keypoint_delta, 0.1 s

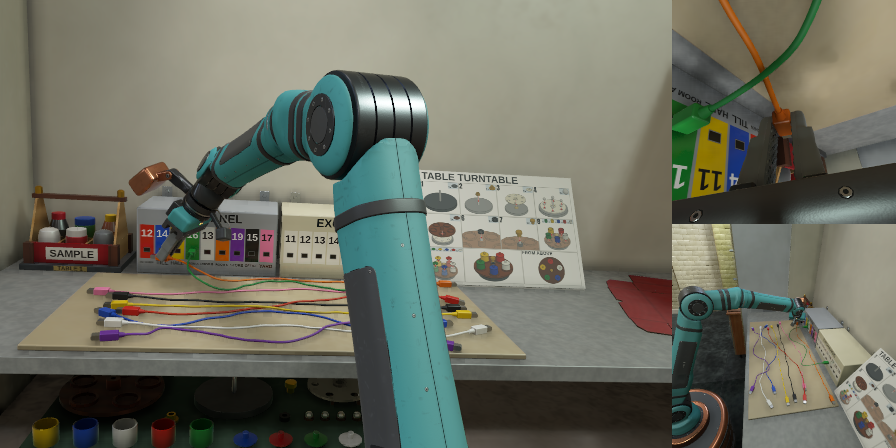R -341 315 1176, -55 82 17, -25 3 -97, 14. Camera 381, 1 19 98, 100 -6 0

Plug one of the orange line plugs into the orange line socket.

R515485483511501512510501542
